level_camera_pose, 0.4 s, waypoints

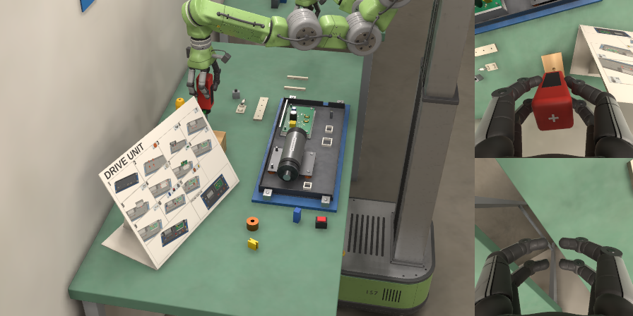R 254 1127 2348, 0 100 0, -68 0 -73, 14, tips 19 -15 131, 18 15 131, -18 15 130, -18 -15 131. L -114 1005 1656, 3 100 -1, -43 1 -90, 32, tips 20 22 146, 18 -26 146, -18 -23 146, -18 27 146. Base. Camera 1246, -1 61 79, 100 2 0
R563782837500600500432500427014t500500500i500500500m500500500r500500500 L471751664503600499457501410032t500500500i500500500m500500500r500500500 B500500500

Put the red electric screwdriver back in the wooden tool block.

R563782837500600500432500427015i500501500m500501501r500499501 L472752664503600499457500410017t498467483i500548472m500546471r500452473
